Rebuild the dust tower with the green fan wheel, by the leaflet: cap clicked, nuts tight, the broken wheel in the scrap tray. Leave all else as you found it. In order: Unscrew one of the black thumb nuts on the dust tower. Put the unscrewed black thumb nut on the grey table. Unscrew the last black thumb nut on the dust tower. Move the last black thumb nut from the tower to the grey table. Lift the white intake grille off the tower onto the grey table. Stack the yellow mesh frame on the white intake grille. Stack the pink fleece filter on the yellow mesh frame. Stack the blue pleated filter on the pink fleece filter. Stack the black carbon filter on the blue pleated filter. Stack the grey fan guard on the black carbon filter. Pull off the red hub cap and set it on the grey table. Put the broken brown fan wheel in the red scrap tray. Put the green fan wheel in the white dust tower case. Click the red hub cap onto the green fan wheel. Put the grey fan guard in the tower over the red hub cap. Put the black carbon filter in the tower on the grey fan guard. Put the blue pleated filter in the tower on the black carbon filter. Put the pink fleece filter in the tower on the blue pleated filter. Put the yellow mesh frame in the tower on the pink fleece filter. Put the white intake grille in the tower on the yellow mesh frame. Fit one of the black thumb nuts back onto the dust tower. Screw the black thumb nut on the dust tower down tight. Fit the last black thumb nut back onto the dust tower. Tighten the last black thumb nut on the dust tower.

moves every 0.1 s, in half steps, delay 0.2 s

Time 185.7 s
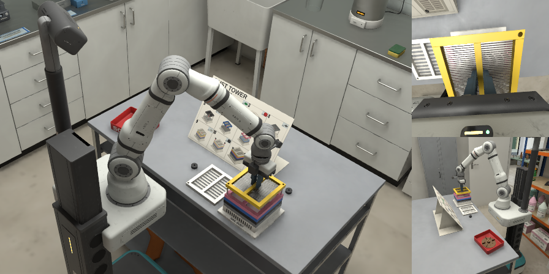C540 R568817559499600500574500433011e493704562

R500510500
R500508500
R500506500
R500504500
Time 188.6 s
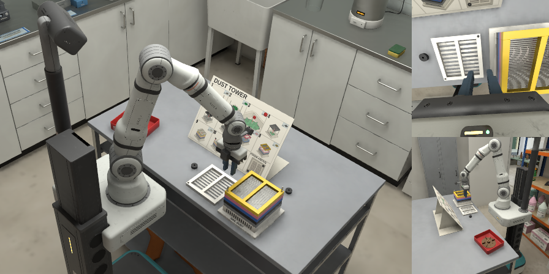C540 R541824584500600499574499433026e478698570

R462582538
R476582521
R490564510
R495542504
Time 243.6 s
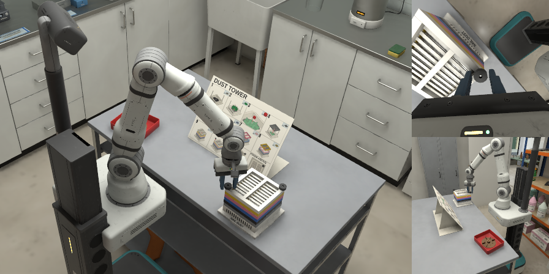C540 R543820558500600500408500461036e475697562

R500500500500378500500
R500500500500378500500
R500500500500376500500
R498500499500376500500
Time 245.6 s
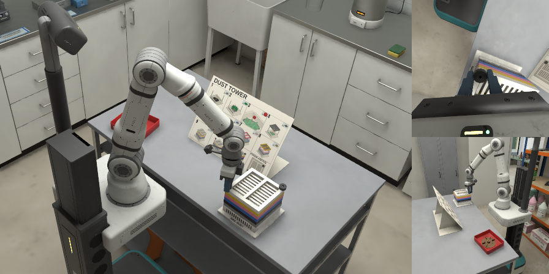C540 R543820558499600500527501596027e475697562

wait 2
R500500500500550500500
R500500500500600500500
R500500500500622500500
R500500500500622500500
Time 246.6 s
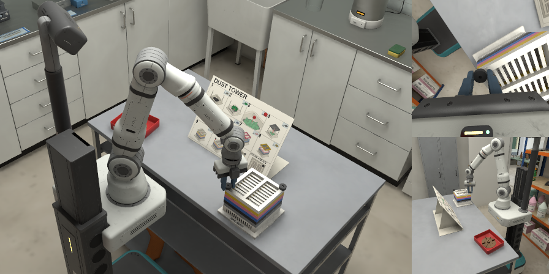C540 R543820558499600500600501505026e475697562

R500500500500624500500
R502500501500624500500
R502500501500624500500
R502500501500624500500
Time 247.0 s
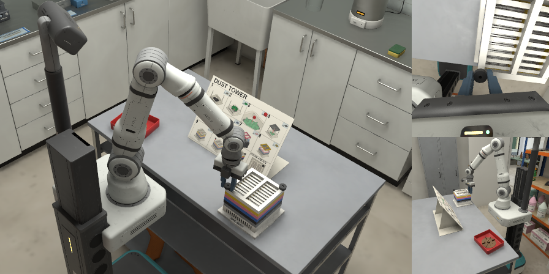C540 R543820558499600500566501425026e475697562

R502500501500624500500
R502500501500624500500
R502500501500622500500
R500500500500622500500
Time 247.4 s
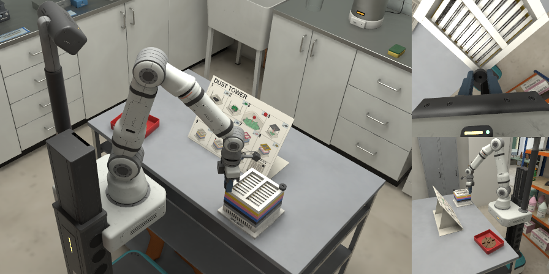C540 R543820558499600500493500400026e475697562

R500500500500624500500
R500500500500624500500
R500500500500624500500
R500500500500624500500
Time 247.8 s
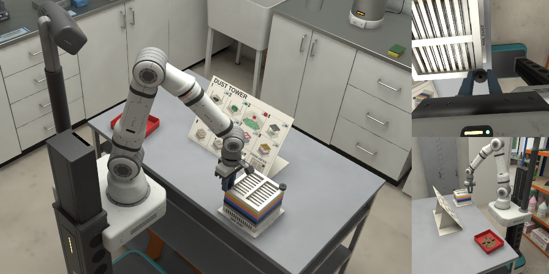C540 R543820558500600500412500452026e475697562

R500500500500624500500
R500500500500624500500
R500500500500624500500
R500500500500624500500
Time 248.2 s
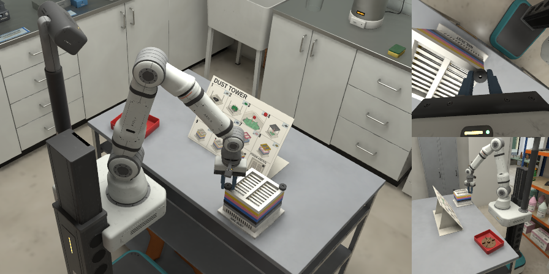C540 R543820558500600500408500539026e475697562

R500500500500624500500
R500500500500614500510
R500500500500574500509
hold
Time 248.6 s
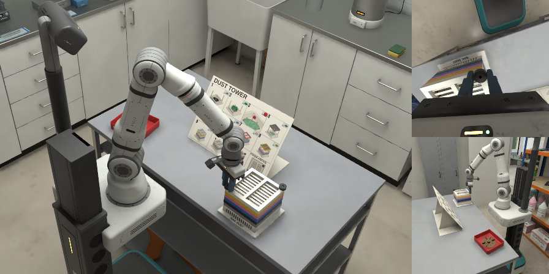C540 R543820558500600500471500596026e475697562

hold
R500500500500492500500
R500500500500450500500
R500500500500406500500
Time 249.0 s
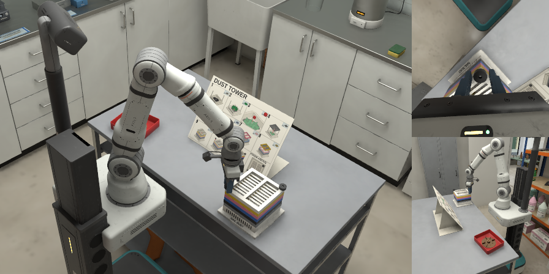C540 R543820558500600500482500598035e475697562

R500500500500384500500
R500498500500380500500
R500498500500378500500
R500500500500378500500
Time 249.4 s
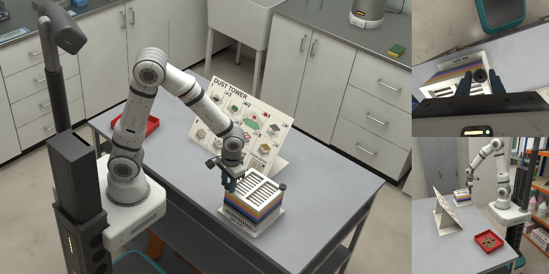C540 R543820558500600500419500559036e475697562

R500500500500378500500
R500500500500378500500
R500500500500378500500
R500500500500380500500
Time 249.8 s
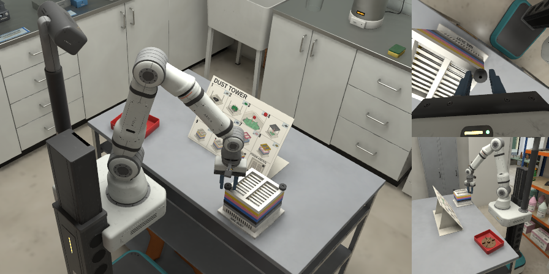C540 R543820558500600500403500474036e475697562

R500500500500380500500
R500500500499378502500
R500500500499378502500
R500500500500386500484
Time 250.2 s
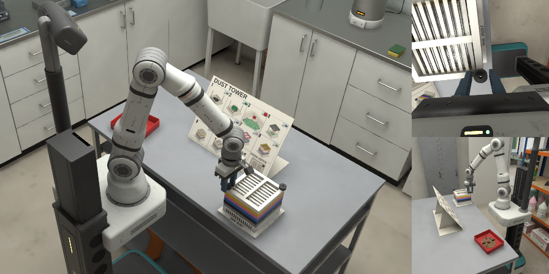C540 R543820558499600500459500409036e475698562

R500500500500428500500
R498498499500472500500
hold
R500500500500508500500
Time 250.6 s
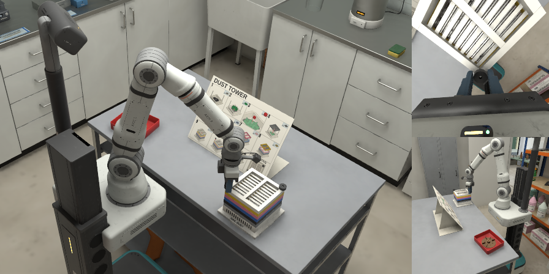C540 R543820558499600500512500401027e476698562

R500500500500550500500
R500500500500596500490
R500500500500620500500
R500500500500624500500
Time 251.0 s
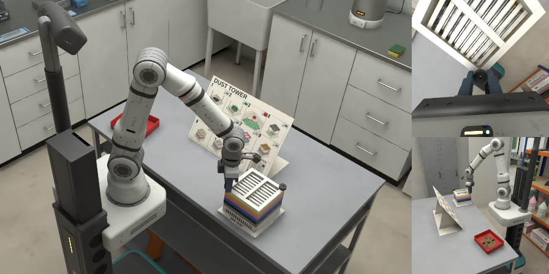C540 R543820558499600500488500401027e476698562

R500500500500624500500
R500500500500624500500
R500500500500624500500
R500500500500624500500
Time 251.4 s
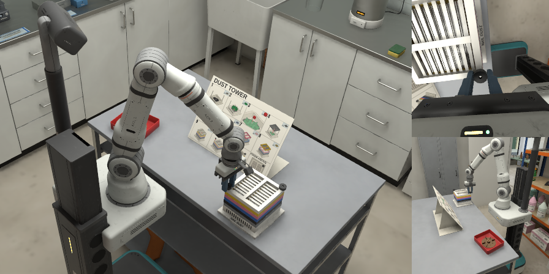C540 R543820558499600500415499447027e476698562

R500500500500624500500
R500500500500616500500
R502500501500576500500
hold
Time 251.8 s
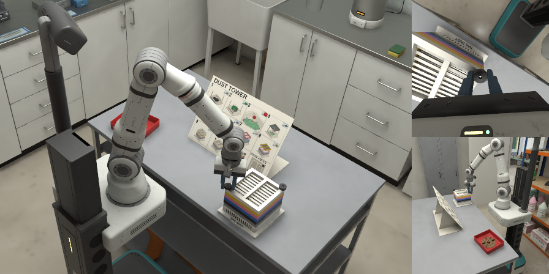C540 R543820558499600500405499532027e475698562

hold
hold
R502500501500502500513
hold
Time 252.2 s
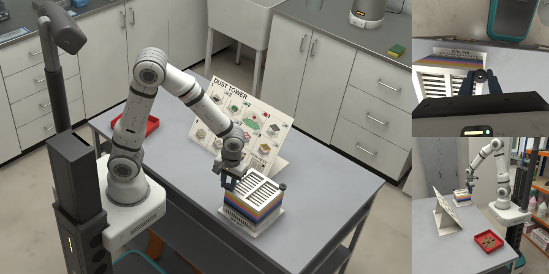C540 R543820558499600500415499552027e476698562

hold
R500500500
hold
hold
R500490500
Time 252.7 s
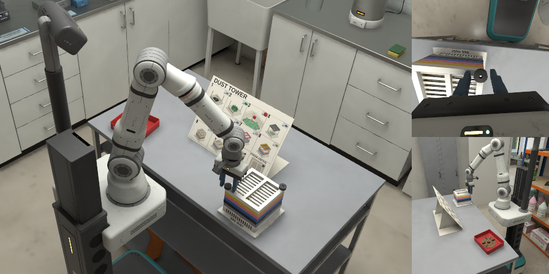C540 R543820558499600500415500553040e476698562

R500476500
R500456500500500500540
R499436502500500500540
R500418500500500500540
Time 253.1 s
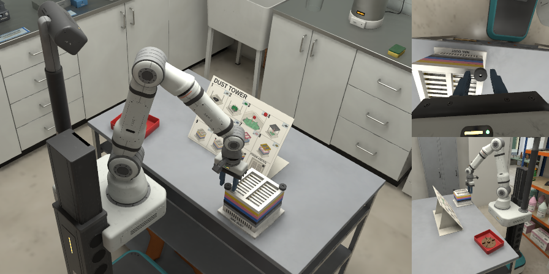C540 R543816558499600500415499553040e472697563

R498410499500500500540
R500412500500500500540
R500420500500500500540
R500438500500500500540
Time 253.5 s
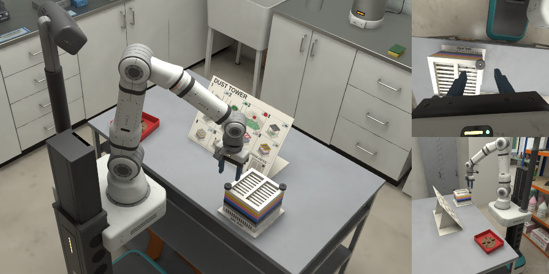C540 R543798558500600500415500553070e461695563

R500460500
R500478500
hold
R500498500
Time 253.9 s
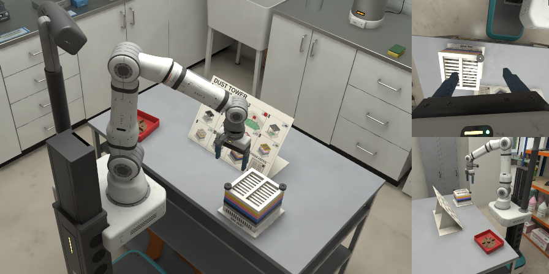C540 R543788558500600500415500553102e456695564

hold
hold
hold
hold
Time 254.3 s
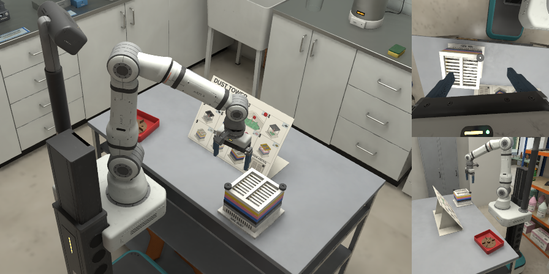C540 R543788558500600500415500553110e456695564

hold
hold
hold
hold
